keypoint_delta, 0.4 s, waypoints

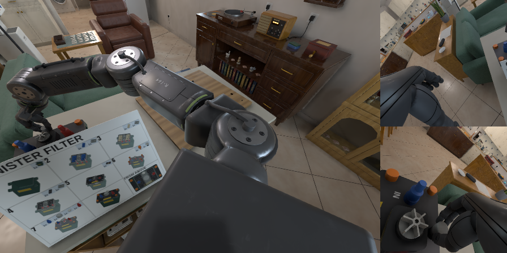R -534 407 313, 0 100 0, -100 0 -5, 15, tips 12 24 104, 19 51 105, 5 53 105, -9 36 47, -18 36 43. L -521 165 -84, 0 100 0, 89 0 -45, 81, tips 13 10 103, 18 -89 104, 3 -90 105, -11 -90 102, -24 -88 86. Base. Head -63 52. Camera 1409, 0 78 62, 100 0 0

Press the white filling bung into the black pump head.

R500509499486500502515500504t505528488i498487495m500485493r500500500l500500500 L499500501 B500500500 E501500
